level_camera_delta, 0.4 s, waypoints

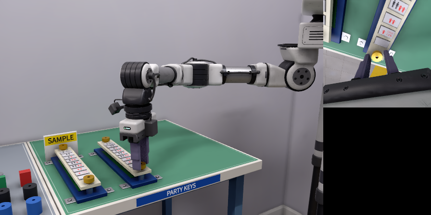R -56 309 729, 2 100 0, 41 -1 91, 32. Base. Camera 1186, 0 22 98, 100 1 0

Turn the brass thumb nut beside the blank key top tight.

R500499500497388500500 B500500500
